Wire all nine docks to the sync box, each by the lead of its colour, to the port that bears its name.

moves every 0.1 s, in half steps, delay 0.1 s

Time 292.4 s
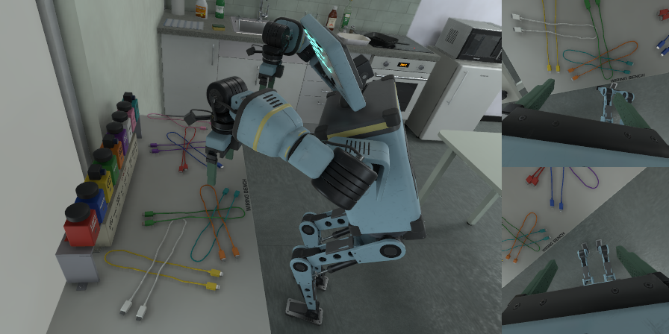C538 R530621510499600500533500595110e571589571 L497631409500600501531499595110e558591363

hold
R500496500 L500496500
R502486500e490506499 L500486500e502486502
R502474498e486502498 L502474500e504470501
R500464500500500502500e487490496 L502464500e506458501
R500454500e491480495 L500454500500500502500e507454503
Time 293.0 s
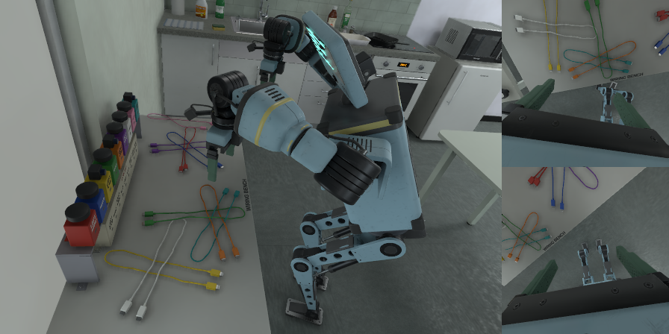C538 R530616510499600500533500595110e570589571 L497627409500600501531500595110e559588364

R502444500e495472491 L500444500e507450505
R502446500e499468490 L502446500e507450505
R500454498e499468492 L502454500e505452505
R500460500e501468494 L500458500e505454503
R500462500500500502500e503466495 L500462500e504456501
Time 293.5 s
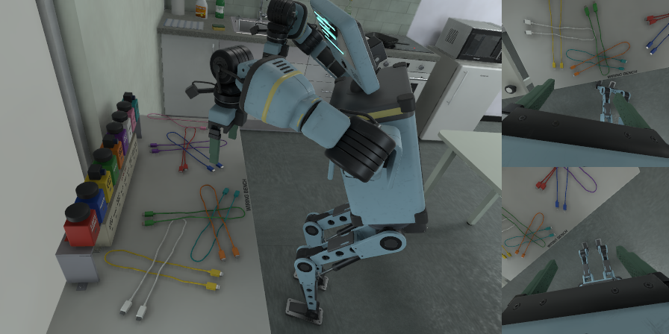C538 R531603510499600500533500595110e568582568 L498614409499600501531500595110e560574365

R502458500e503464495 L500460500e506454501
R502456500e505462493 L500456500500500502500e507450503
R500456500e507462493 L500456500e508450503
R500460500e507462493 L502458500e507452503
R502460498e509462493 L502460500e507450503
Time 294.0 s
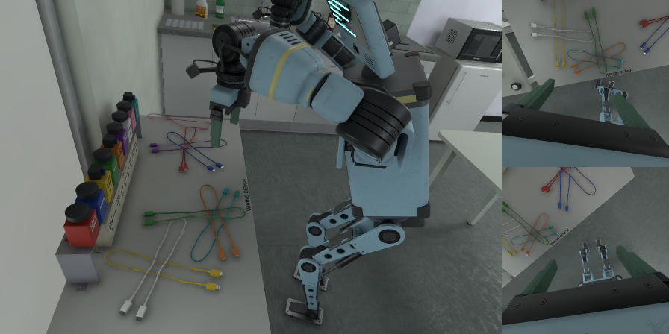C538 R531590510498600500533500595110e570572567 L498601409498600501531500595110e562561366

R502460498e511460492 L500460500e507448505
R500458500e513460490 L500458500e507448505
R498460500e515462490 L500460500e507448507
R498466500e515464490 L498464500e505450509
R496478503e515472490 L498478500500500498500e501456510
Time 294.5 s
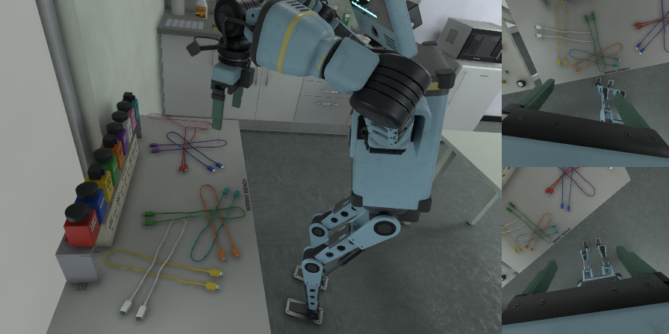C538 R531580510498600500533500595110e573560564 L498590408498600501531500595110e564547367

R494490503500500498500e513482490 L496490503500500498500e499466508
R494502501e503498493 L494502503500500498500
R496508501500500498500
hold
hold
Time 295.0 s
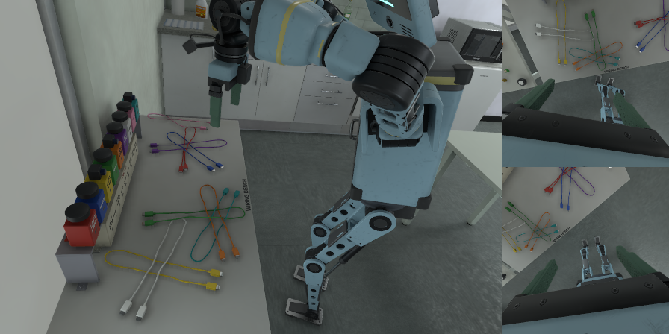C538 R530578510500600500533500595110e575558563 L497589409501600500531500595110e563540370

R504494499
R502502502500500500460 L502498500
R501524510500500502460e509498523
R505550518501500504460e518494544
R508572527501500504460e524494553
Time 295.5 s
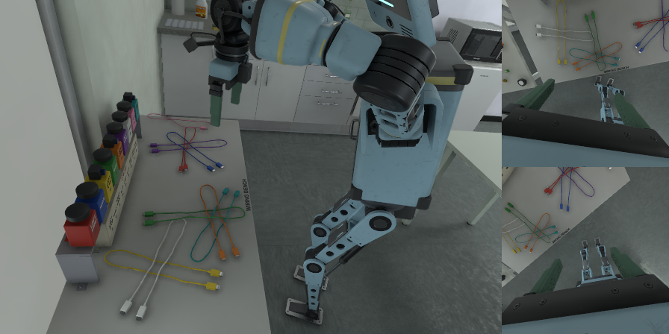C538 R530580511499600500532500595090e576557565 L497588409500600501531499595110e564540369

R511588533501500504460e522506557
R511590533501500506473e516524554
R509594533503500506500e509542551
R508590531503500506500e508544545
R509592533501500506500e510544543
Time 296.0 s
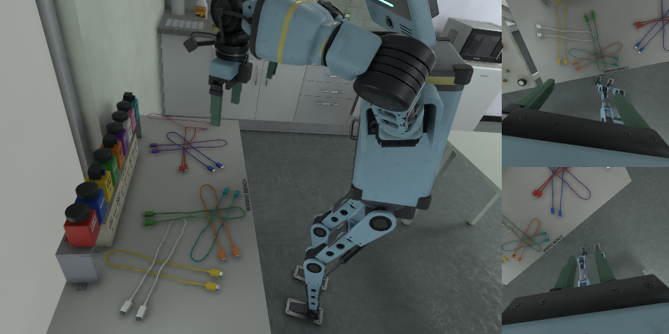C538 R532606520493600502533500595034e580562579 L497588409500600501531499595110e564540369

R509590535501500508500
R510588539503500510500
R510586545504498514500e523552545
R511584549505500518500e529552548
R512578555507500521500
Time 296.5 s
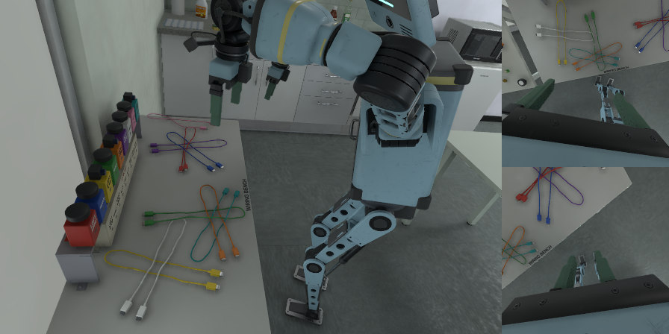C538 R535631531483598505532500595034e585575591 L497588409500600501531499595110e564540369

R513574563510500525500
R512568569510500531500
R512564573511500533500
R514558573511500535500
R514552569511498535500
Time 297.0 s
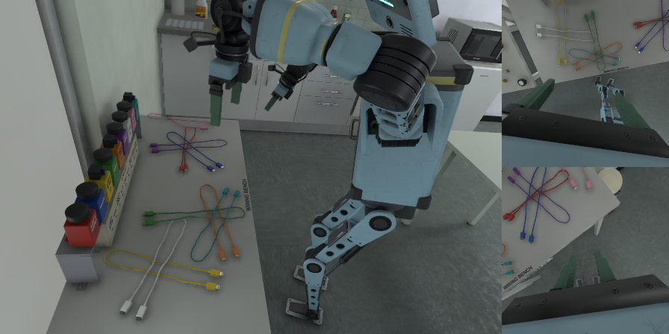C538 R538651550458589515532500595034e598587606 L497588409500600501531499595110e564540369

R510540555508498527500
R506526540505500520500
R503512520504500512500
R501504506
hold
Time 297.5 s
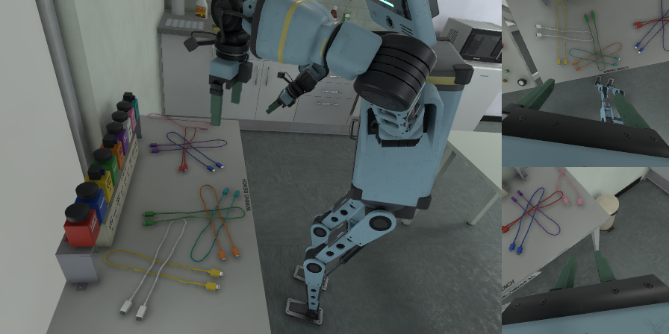C538 R541659561441579519531500595034e611595614 L497588409500600501531499595110e564540369

hold
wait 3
L498502500
L494506503498502502500
L490510503497502505500
L488512504497502507500
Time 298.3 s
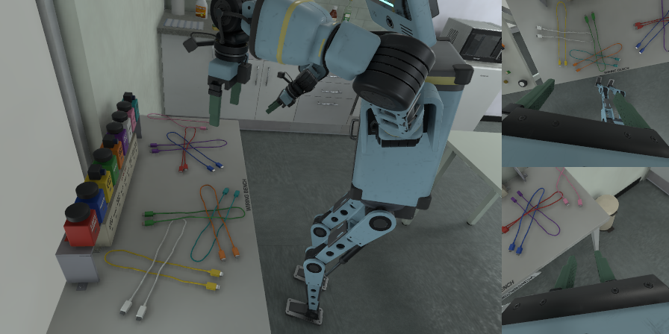C538 R541659561441579519532500595034e611595614 L496589409499600500532501595110e563540369

L486516504495502507500
R500500500 L483520506493504509500
L479524511493504511500
L476526514494506513500
L474530514492508515500
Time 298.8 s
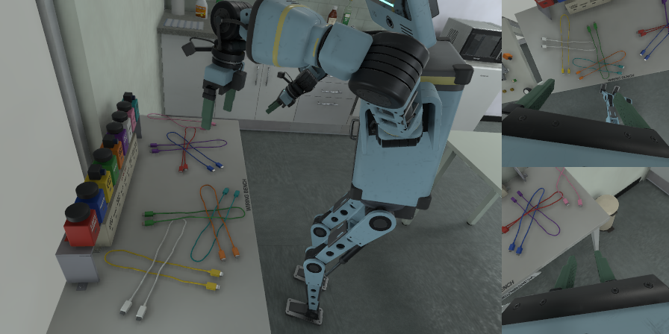C538 R541659561441579519532500595034e611595614 L492594411491600495534507594110e562540371

L474534516492510515500
L473536520492512517500
L471538526493516519500
L472540532495518519500
L475542538495520519500
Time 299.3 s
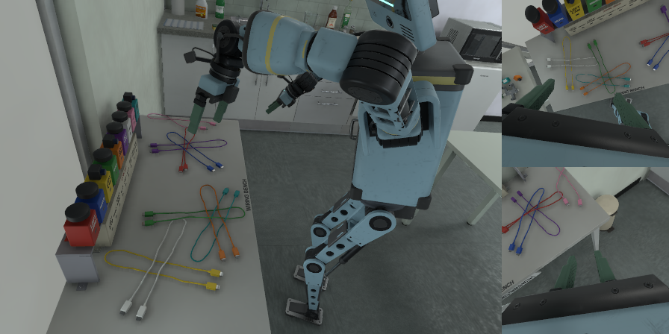C538 R541659561441579519532500595034e611595614 L484604417473596490543521588110e559540374

L478544544497524519500
L482546545497528519500
L482538519490526518500
L482528486480522517500e499496506
L482522474476522518500e503494504
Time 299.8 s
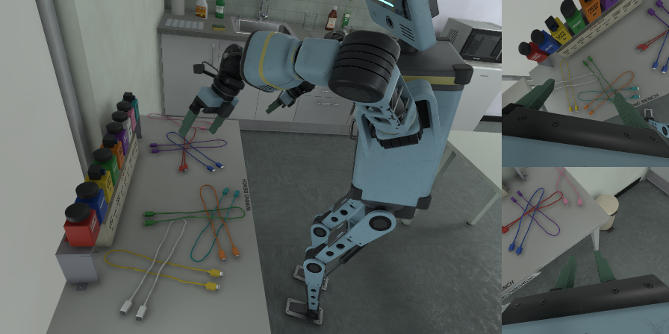C538 R541659561441579519532500595034e611595614 L479616425455589492557536574110e554542377

L482522474474526518500e502496502
L485520478474528518500e502496502
L487522482474528516500e500498502
L492520487476530514500e500498502
L497522490476534514500e500498502
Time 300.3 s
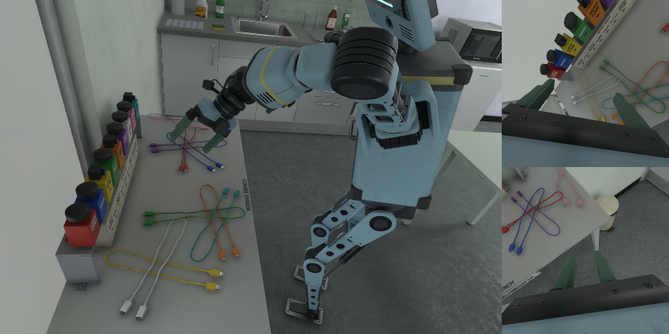C538 R541659561441579519532500595034e611595614 L475622420438578485565560546110e554541378

L499520492474536514500e500498502
L501518492475538512500e504498497
L501514492477540511500e509500491
L503508495477540511500e512498488
L512514498477542509500e512500486
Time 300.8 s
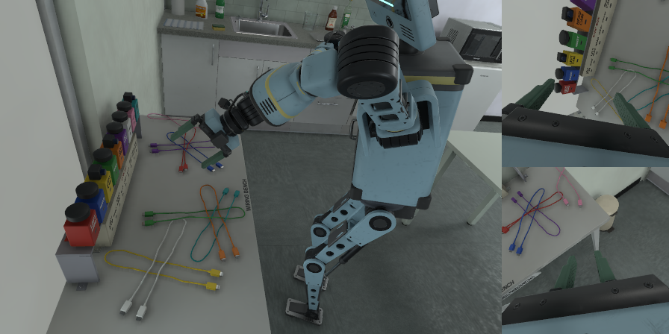C538 R541659561441579519532500595034e611595614 L475627417426567494566575506110e556540378

L519512503477544507500e514498486
L521512503479546507500e518500481
L518500497481550509500e533508459
L515484492482554513500
L519482493482558517500
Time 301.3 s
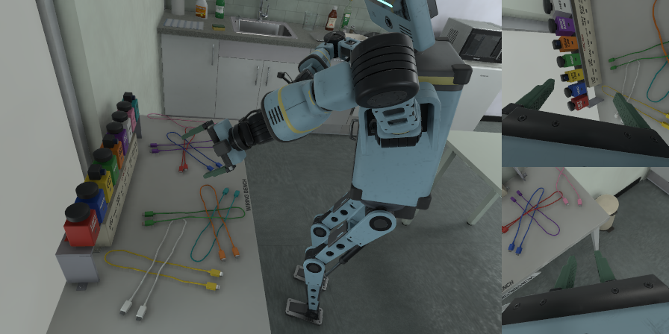C538 R541659561442579519532500595034e611595614 L479629418422562513555577467110e561540371

L529496502480560519500
L536504511478560519500
L543512520477562520500
L550520527475564522500
L557528532475564524500
